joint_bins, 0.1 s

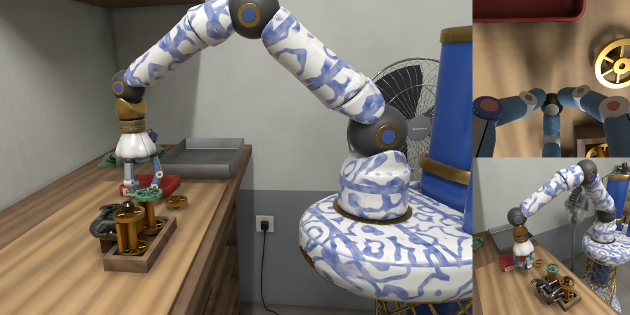R joints 13 40 -20 83 15 60 -158, 539 -230 65, 0 1 -100, -53 85 1, 15, tips 0 -14 146, 14 8 145, -14 9 146. Torso joints 508. Base. Camera 512 614 378, -24 -93 -28, -97 26 -3

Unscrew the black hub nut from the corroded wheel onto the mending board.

129 131 129 129 128 124 128 1 128 126 130 131 130 130 125 130 130 128 128 128 128
